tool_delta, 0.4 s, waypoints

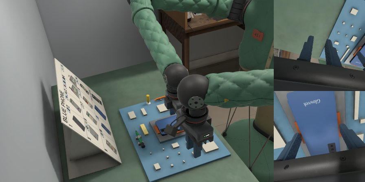R 81 780 838, 0 100 0, 30 0 -95, 85. L 99 643 560, 0 100 0, -41 0 91, 26. Camera 829, -6 60 80, 99 10 0

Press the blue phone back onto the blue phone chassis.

R500500500500500500464 L500500500
